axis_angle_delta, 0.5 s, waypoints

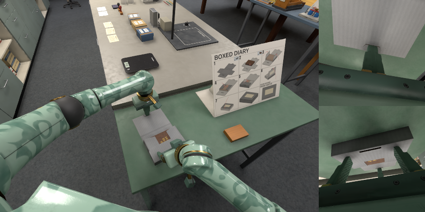R 367 41 44, 43 39 -82, -68 74 0, 90. L 536 196 17, 0 0 -100, -67 74 0, 0. Base. Camera 112 19 610, 62 17 -76, 26 -97 0

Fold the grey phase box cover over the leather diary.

right position: 0.0 -0.1 -0.8; rotation: -0.89 0.38 -0.26 1.0; gripper: 9.0
left position: 1.6 1.5 -0.6; rotation: -0.30 0.10 0.95 0.1; gripper: 6.2
base: 0.0 0.0 0.0
